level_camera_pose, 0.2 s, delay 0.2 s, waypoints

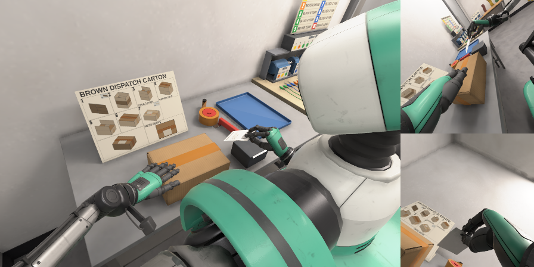R 223 509 575, -73 35 59, -26 -94 22, 0, tips 15 41 124, 24 50 125, 5 52 125, -10 42 56, -22 42 51. L -91 560 329, 9 98 19, -49 21 -84, 30, tips 56 -104 74, 27 -143 97, 4 -154 102, -18 -145 97, -40 -123 85. Base. Camera 692, 5 66 75, 100 -7 0
R556627394427535559474406522000t500500500i500500500m500500500r500500500l500500500 L477640332509598519451521416030t500500500i500500500m500500500r500500500l500500500 B500500500

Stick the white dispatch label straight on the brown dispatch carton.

R531622394412536529466407513000t503518493i497490496m500491495 L477640332509598520452522415029m500501501r500500499l501501500
